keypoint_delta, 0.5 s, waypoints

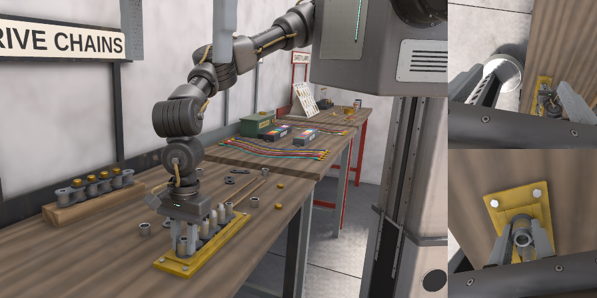R -76 401 686, 0 100 0, -89 0 46, 27. L -52 -8 376, 0 100 0, -83 0 56, 110. Base. Camera 440, 1 25 97, 100 -3 0

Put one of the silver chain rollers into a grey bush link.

R499500500512500494491500505 L500500500 B500500500
